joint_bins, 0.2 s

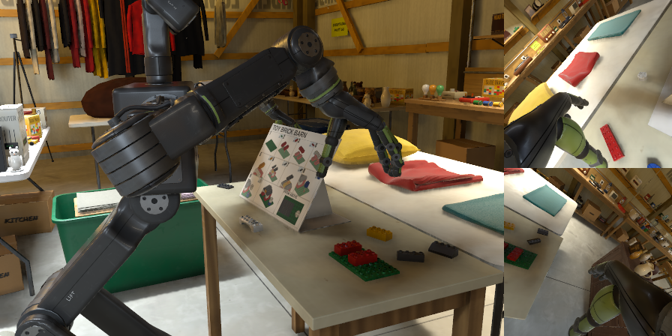R joints 90 94 -61 122 -92 82 -151, 376 -397 311, 0 0 -100, 100 0 0, 96, tips 15 -12 123, 21 106 124, 4 106 125, -13 107 122, -28 104 102. L joints 83 84 -84 54 116 -61 -45, 442 661 169, 1 -1 -100, -99 16 -1, 96, tips 15 12 123, 24 -105 125, 6 -107 125, -10 -40 66, -21 -39 59. Torso joints 354. Base. Camera 131 -1120 496, 9 97 -23, 99 -10 -3

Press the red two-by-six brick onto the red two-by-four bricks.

133 128 124 128 128 129 128 255 128 128 128 128 128 128 128 128 128 128 128 128 128 128 128 113 120 113 110 156 145 106 255 128 128 128 128 128 128 128 128 128 128 128 128 128 128 128 127 128 128 128
